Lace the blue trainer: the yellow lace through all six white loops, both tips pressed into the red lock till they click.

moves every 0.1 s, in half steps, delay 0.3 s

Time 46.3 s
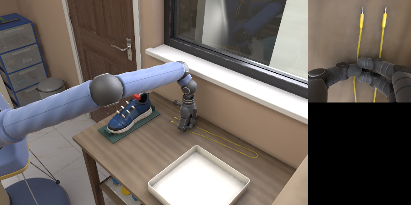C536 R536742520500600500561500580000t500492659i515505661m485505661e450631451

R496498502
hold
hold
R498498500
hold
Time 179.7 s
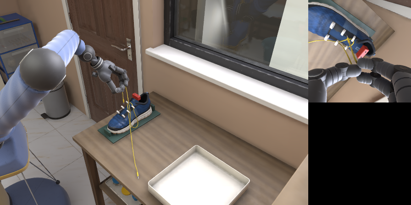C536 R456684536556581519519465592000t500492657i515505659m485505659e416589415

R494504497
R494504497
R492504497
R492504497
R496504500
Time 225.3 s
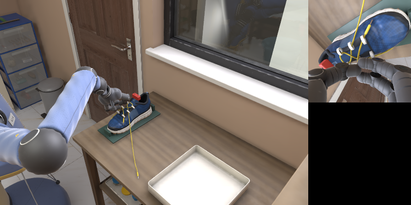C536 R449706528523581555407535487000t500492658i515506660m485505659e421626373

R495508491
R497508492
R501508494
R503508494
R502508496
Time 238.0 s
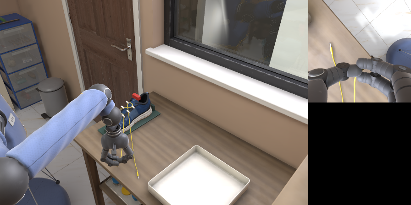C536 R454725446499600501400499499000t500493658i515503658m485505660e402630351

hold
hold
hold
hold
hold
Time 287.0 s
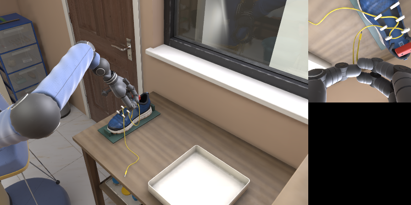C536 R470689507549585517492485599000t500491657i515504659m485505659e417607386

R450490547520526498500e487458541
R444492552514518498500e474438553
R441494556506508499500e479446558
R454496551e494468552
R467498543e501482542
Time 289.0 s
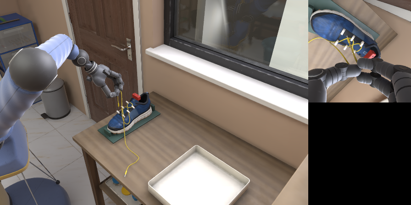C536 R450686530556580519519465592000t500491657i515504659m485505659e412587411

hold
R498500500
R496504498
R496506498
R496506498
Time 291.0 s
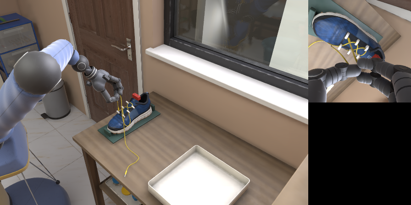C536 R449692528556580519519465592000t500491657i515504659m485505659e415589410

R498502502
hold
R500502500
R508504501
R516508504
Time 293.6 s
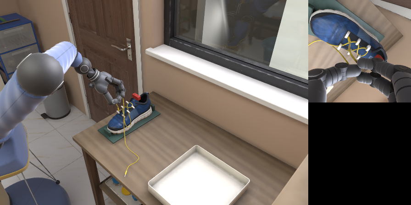C536 R452695528556581519519465592000t500491657i515504659m485505659e416591410

R500492504
R500498502
R500504502
R502506500
R502504500
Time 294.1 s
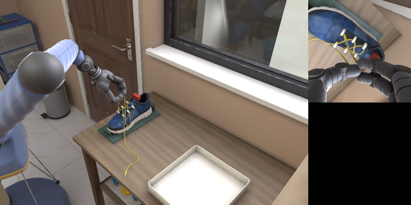C536 R454693530556581519519465592000t500491657i515504659m485505659e416591412

R498502500
R496500500
hold
hold
hold
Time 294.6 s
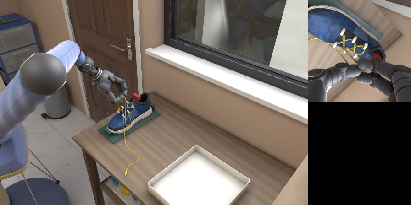C536 R454695530556580519519465592000t500491657i515504659m485505659e417592412

hold
hold
hold
hold
hold
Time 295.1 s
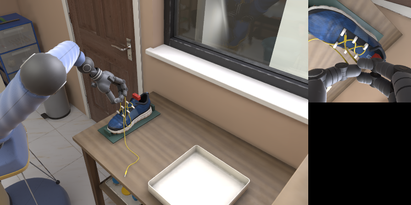C536 R454695530556580519519465592000t500491657i515504659m485505659e417592412

hold
hold
hold
hold
hold
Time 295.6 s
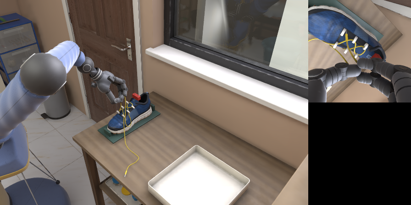C536 R454695530556580519519465592000t500491657i515504659m485505659e417592412

hold
hold
hold
R494494501
R492490501
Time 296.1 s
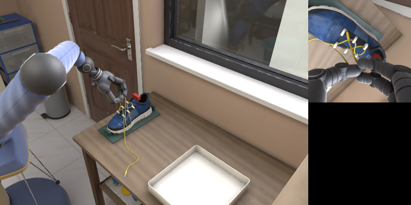C536 R454695530556580519519465592000t500491657i515504659m485505659e417592412

R492488501
R492488503
R490488503
R490488501
R492488501
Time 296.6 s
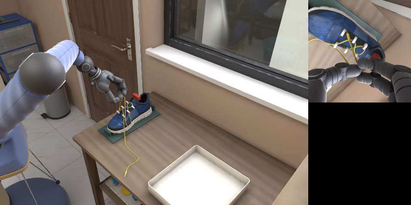C536 R454694530556580519519465592000t500491657i515504659m485505659e417591412

R492488499e492496495
R492490499
R490490499
R492490499
R492490499
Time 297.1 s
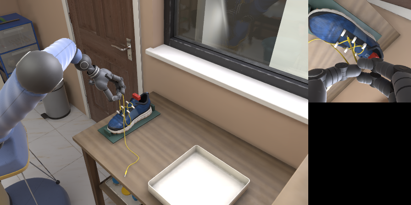C536 R452691530556580519519465592000t500491657i515504659m485505659e415589411

R494492499
hold
hold
hold
hold
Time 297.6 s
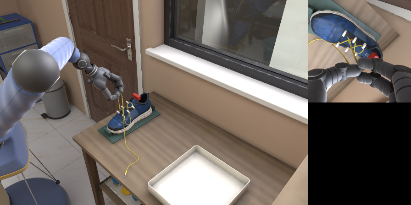C536 R450690529556580519519465592000t500491657i515504659m485505659e413588411

hold
hold
hold
R494498499
R492498499
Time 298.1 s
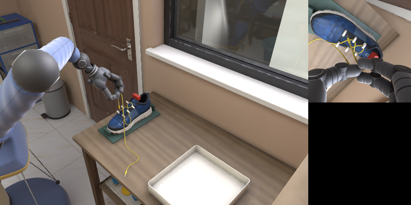C536 R450690529556580519519465592000t500491657i515504659m485505659e413588410

R492496499
R492496499
R492498499
R494500499
R494500499
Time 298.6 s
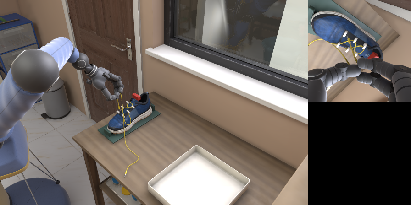C536 R450690529556580519519465592000t500491657i515504659m485505659e413588410

R494502497
R494504497
R496504500
R496504500
R496504500
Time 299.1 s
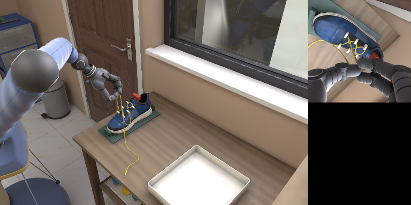C536 R449690528556580519519465592000t500491657i515504659m485505659e413588410

R496502500
R496500502
R496500502
R498502502
hold
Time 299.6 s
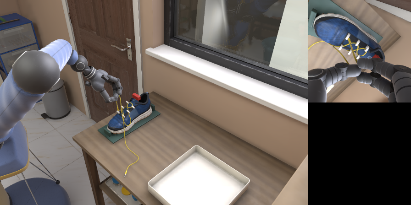C536 R448692528556580519519465592000t500491657i515504659m485505659e414589410

R498500500
R496500500
R498502502
hold
R498500502
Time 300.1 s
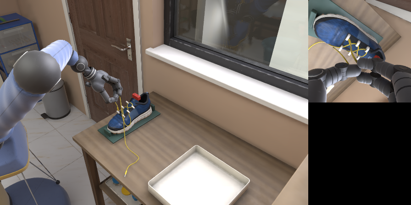C536 R448693528556580519519465592000t500491657i515504659m485505659e414589410

hold
hold
hold
hold
hold
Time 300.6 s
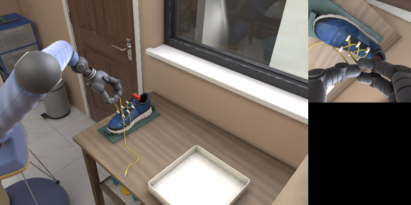C536 R448694528556580519519465592000t500491657i515504659m485505659e415589411

hold
hold
hold
hold
hold
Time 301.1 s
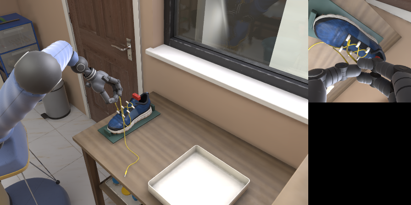C536 R448694528556580519519465592000t500491657i515504659m485505659e415590411

R498496502
R500492504
R500490504
R500492504
R500492504
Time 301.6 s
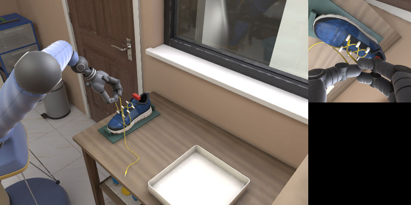C536 R448693528556580519519465592000t500491657i515504659m485505659e415589411

R502492504e496498498
R500494502e496498496
Re502504496
hold
hold
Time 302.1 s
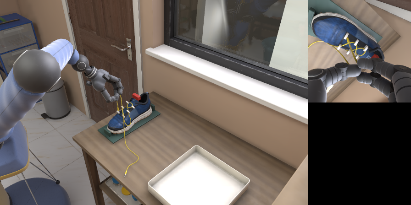C536 R449692529556580519519465592000t500491657i515504659m485505659e414589411

hold
hold
hold
hold
hold
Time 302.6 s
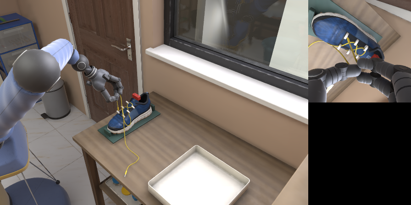C536 R449692529556580519519465592000t500491657i515504659m485505659e414588411

hold
hold
R498496502
R500496502
R500498502
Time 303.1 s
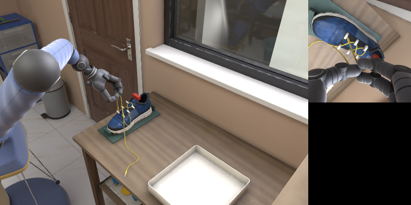C536 R449692529556580519519465592000t500491657i515504659m485505659e414588411

hold
R498498502
R498500502
hold
R498502502
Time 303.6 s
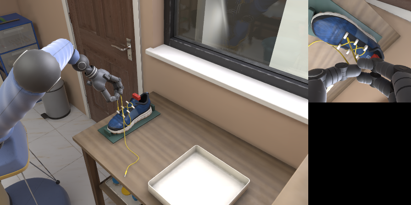C536 R450692529556580519519465592000t500491657i515504659m485505659e414589411

R498502502
R498502500
R496502500
hold
R498498502
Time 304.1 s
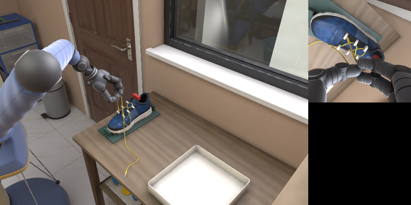C536 R450693529556580519519465592000t500491657i515504659m485505659e415589411

hold
hold
hold
hold
hold
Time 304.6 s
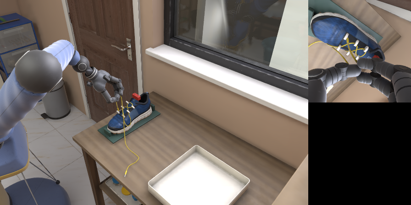C536 R450693529556580519519465592000t500491657i515504659m485505659e415589411

R500498502
R504500504
R506500505
R504500504
R504500502
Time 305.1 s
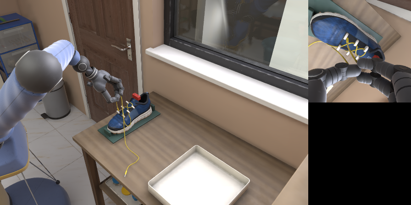C536 R450693529556580519519465592000t500491657i515504659m485505659e415589411

R506502503
R506502503
R506502503
R506502503
R506502503
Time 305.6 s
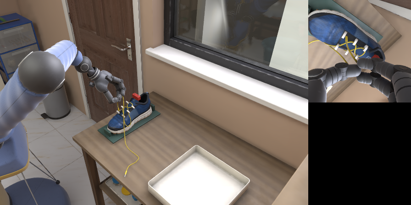C536 R452694530556581519519465592000t500491657i515504659m485505659e416590412

R504502502
R504504502
hold
hold
hold
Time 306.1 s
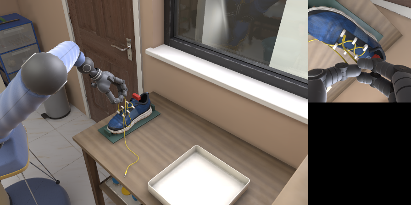C536 R454696530556580519519465592000t500491657i515504659m485505659e418592412

hold
hold
hold
hold
hold
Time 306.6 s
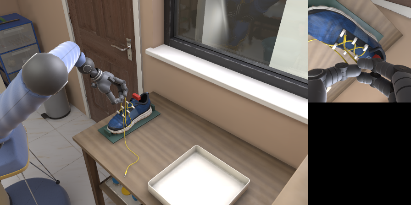C536 R455696530556580519519465592000t500491657i515504659m485505659e418592413

hold
R494492499
R490486499
R488484499e491494493
R490484501e491494493
R490484501
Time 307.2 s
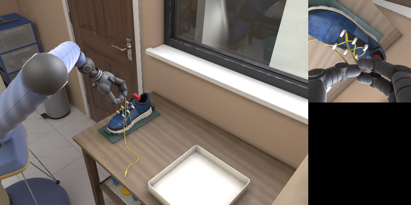C536 R454696530556580519519465592000t500491657i515504659m485505659e418592412

R490484499
R490486499
R490488499
R492490499
R492490499
